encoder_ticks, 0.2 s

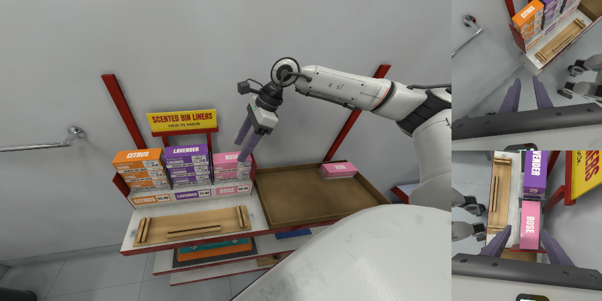R joints 95 71 -85 108 -76 79 -26, 458 -278 228, 16 32 -93, 90 -44 0, 76. L joints 81 66 -44 103 -77 103 -15, 451 300 354, 24 -35 -90, -83 -56 0, 30. Torso joints 388. Base. Head -30 41. Camera 144 -41 565, 65 -37 -66, -50 -87 0
3124,2856,1080,3281,1178,2949,1749,76,2966,2800,1550,3224,1175,3223,1880,30,388,0,0,2048,1709,2518

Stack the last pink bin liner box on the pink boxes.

3133,2980,1096,3358,1148,2950,1888,64,2966,2799,1550,3222,1175,3223,1879,30,388,0,0,2048,1710,2517
